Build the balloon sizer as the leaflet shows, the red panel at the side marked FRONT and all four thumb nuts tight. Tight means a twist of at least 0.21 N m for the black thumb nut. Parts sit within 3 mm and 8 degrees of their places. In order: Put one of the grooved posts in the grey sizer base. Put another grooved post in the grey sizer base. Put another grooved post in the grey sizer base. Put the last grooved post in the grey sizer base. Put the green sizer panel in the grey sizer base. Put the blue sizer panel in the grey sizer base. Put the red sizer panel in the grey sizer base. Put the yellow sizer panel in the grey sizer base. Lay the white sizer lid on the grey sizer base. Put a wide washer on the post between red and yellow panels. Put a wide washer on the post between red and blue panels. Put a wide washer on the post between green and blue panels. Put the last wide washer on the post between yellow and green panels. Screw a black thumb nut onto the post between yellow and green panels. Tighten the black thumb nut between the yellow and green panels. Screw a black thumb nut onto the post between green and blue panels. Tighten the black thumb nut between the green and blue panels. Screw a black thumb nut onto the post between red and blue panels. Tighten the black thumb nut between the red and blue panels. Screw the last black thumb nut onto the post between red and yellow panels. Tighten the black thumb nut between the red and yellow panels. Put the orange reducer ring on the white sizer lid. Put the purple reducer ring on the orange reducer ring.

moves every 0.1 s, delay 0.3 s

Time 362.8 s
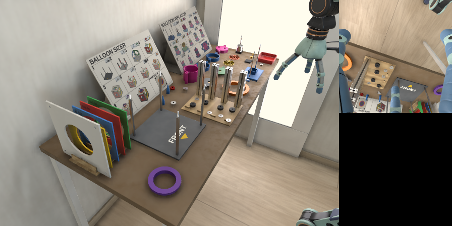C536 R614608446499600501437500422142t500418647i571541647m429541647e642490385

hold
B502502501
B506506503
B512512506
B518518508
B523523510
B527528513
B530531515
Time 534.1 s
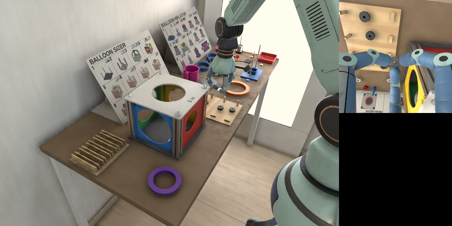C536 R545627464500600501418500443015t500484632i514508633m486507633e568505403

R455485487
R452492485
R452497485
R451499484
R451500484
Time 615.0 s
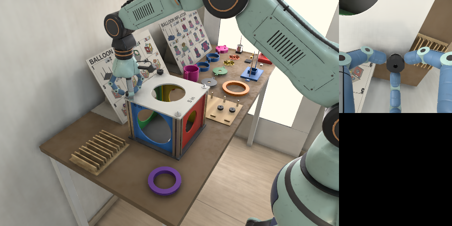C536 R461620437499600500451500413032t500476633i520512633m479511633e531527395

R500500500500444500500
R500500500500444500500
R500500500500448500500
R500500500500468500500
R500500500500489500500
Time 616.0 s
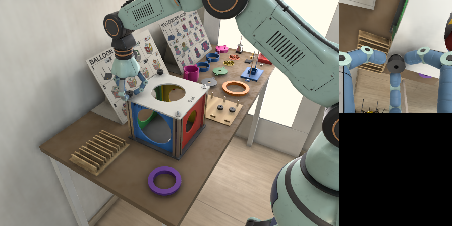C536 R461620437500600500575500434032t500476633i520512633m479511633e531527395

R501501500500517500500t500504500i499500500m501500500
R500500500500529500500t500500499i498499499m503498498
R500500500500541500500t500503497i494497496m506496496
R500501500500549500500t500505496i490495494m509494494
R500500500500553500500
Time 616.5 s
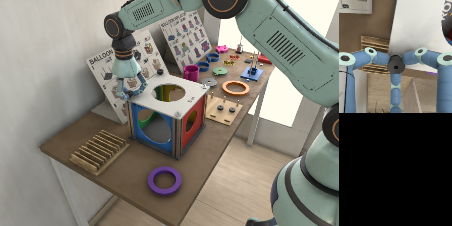C536 R461620437499600500560500420024t500481633i518510633m483511633e531527395

R500500500500555500500
R500500500500555500500i491497495
R500499500500554500500
R500499500500554499500
R500500500500555499500
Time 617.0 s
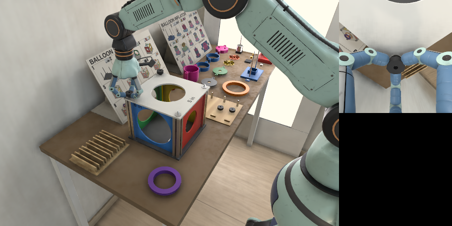C536 R462620437499600500468500405022t500481632i517509632m484509632e531527395

R500500500500555500500
R500499500500555500500
R500499500500555500500
R499500500500554500500
R499499500500555500500
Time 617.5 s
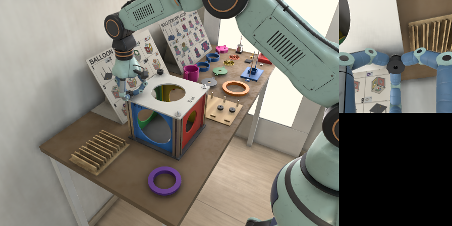C536 R462620437499600500400499491022t500481632i517509632m484509632e531527395

R500499500500555500500
R500499500500554500500
R500499500500554500500
R500499500500555500500
R500499500500554500500
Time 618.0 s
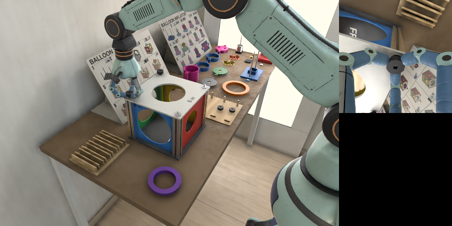C536 R462620437499600500442500581022t500480632i517509632m484509632e531527395

R500499500500555500500
R500499500500555500500m508494495
R500499500500554499500
R500499500500555499500
R500499500500555500500
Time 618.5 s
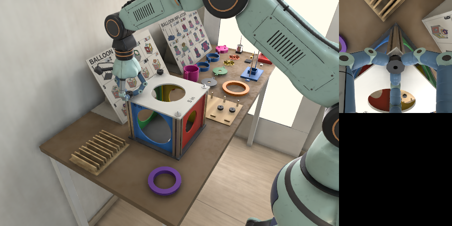C536 R462620437499600500531501595022t500480632i517509632m484509632e531527395

R500499500501555500500
R500499500501555500500
R500499500500555500500
R500499500500550500500
R500499500500531500500
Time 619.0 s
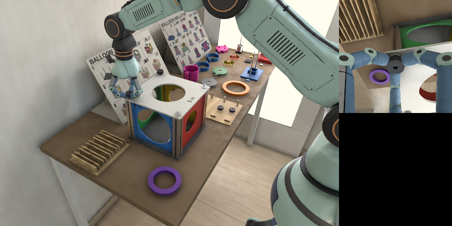C536 R462621437499600500598501520022t500480632i516509632m484509632e531527395

R500499500500511500500
hold
hold
hold
hold
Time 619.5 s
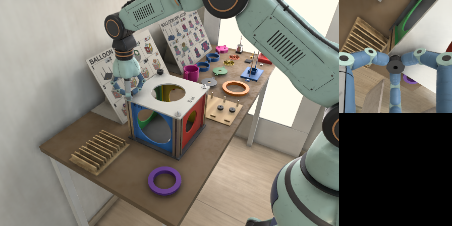C536 R462620437499600500593501463022t500480632i516509632m484509632e531527395

hold
R500498500
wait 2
R500498500500498500500t500504497i494498497m506496496
R500499500500493500500t500501499i498499499m502499499
R500499500500481500500t500499500i501500500m499501500
R500499500500468500500t500497500i503501500m498502500
R500499500500457500500t500496500i503501500m497502500
R500500500500448500500t500497500
R500500500500444500500t500499500
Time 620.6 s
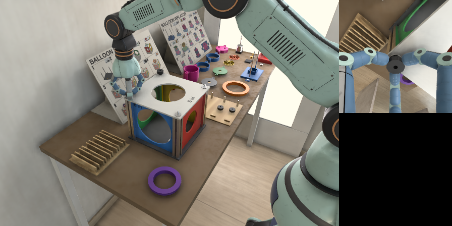C536 R462620437499600500597501476024t500480632i517510633m482509633e531527395

R500500500500444500500i501501500m499501500
R500500500500444500500
R500500500500444500500
R500500500499443500500
R500500500499443500500
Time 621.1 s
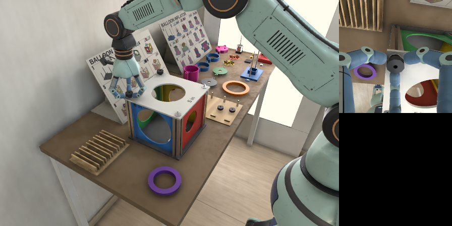C536 R462620437499600500574500567030t500476632i520511633m479511633e531527395

R500501500500444500500
R500500500500444500500
R500500500500443500500
R500500500500443500500
R500500500500443500500
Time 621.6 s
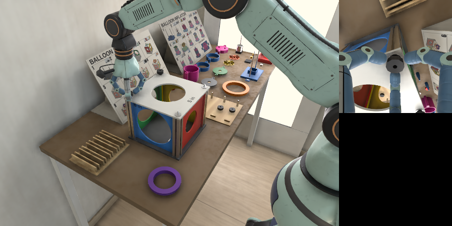C536 R462620437499600500466500594031t500476632i520512633m479511633e531527395

R500500500500444500500
R500500500500443500500
R500500500500443500500
R500500500500444500500
R500500500500444500500
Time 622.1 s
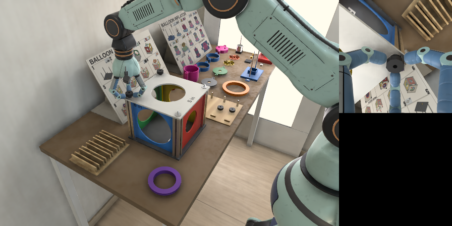C536 R462620437499600500403499525031t500476632i520512633m479511633e531527395

R500500500500444500500
R500500500500443500500
R500500500500443500500
R500500500500444500500
R500500500500444500500
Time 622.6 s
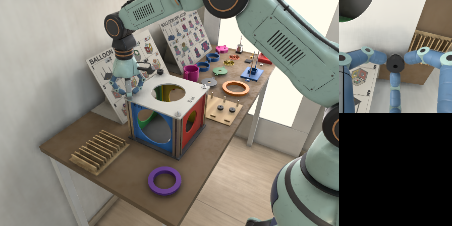C536 R462620437499600500441499419031t500476632i520512633m479511633e531527395

R500500500500443500500
R500500500500443500500
R500500500500447500500
R500500500500467500500
hold
